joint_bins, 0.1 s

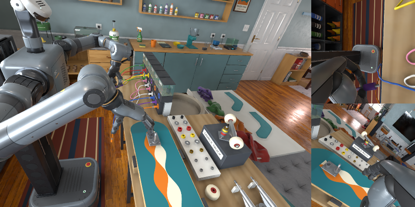R joints -22 85 49 106 -91 82 -172, 445 -420 1175, 0 -1 -100, 100 0 0, 96, tips 17 -13 122, 29 106 123, 6 107 125, -18 107 121. L joints 70 72 -60 118 -70 85 17, 408 70 1060, 29 -61 -74, 68 -41 61, 0, tips 16 -35 107, 24 -52 109, 6 -45 64, -14 -42 57. Torso joints 664. Base. Camera 394 -825 1570, 24 79 -56, 97 -21 12

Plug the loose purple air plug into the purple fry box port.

128 128 128 128 128 128 128 255 128 128 128 128 128 128 128 128 128 128 128 128 140 122 124 125 117 142 132 0 128 128 128 128 128 128 128 128 128 128 128 128 128 128 128 128
